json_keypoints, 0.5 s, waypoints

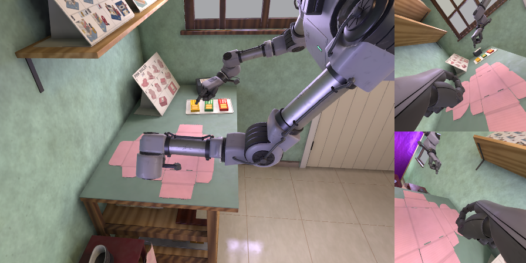R 410 -448 1004, 28 20 -94, 77 54 35, 0, tips 32 78 95, 26 110 121, 5 40 64, -11 38 58, -27 36 54. L 544 25 1004, 9 -33 -94, -24 91 -34, 0, tips 33 -78 95, 26 -110 121, 5 -40 64, -11 -38 59, -27 -36 54. Base. Camera 299 710 1653, 11 -81 -58, -99 -11 -4
{"right": {"points": [376.5, -472.0, 1116.4, 402.7, -453.4, 1000.3, 418.1, -442.7, 1007.2], "thumb": [32.4, 78.1, 94.8], "index": [26.4, 110.0, 121.4], "middle": [5.0, 40.0, 64.1], "ring": [-11.2, 37.6, 58.3], "little": [-26.9, 36.4, 54.3]}, "left": {"points": [532.7, 65.1, 1116.6, 541.3, 34.4, 1000.5, 546.1, 16.2, 1007.4], "thumb": [32.8, -77.9, 94.6], "index": [26.4, -110.0, 121.4], "middle": [5.0, -40.3, 63.7], "ring": [-11.2, -37.7, 59.2], "little": [-26.9, -36.4, 54.2]}, "base": [0.0, 0.0, 0.000]}

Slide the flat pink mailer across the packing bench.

{"right": {"points": [376.7, -472.0, 1116.5, 402.8, -453.5, 1000.5, 418.2, -442.8, 1007.4], "thumb": [32.3, 78.0, 94.8], "index": [26.2, 109.9, 121.4], "middle": [5.0, 39.9, 64.2], "ring": [-11.1, 37.7, 58.2], "little": [-26.6, 36.5, 54.2]}, "left": {"points": [532.8, 64.9, 1116.6, 541.4, 34.2, 1000.5, 546.3, 16.1, 1007.4], "thumb": [32.3, -77.7, 94.8], "index": [26.2, -109.9, 121.4], "middle": [5.0, -40.3, 63.6], "ring": [-10.7, -37.0, 59.6], "little": [-26.6, -36.5, 54.2]}, "base": [16.8, -75.0, 0.108]}
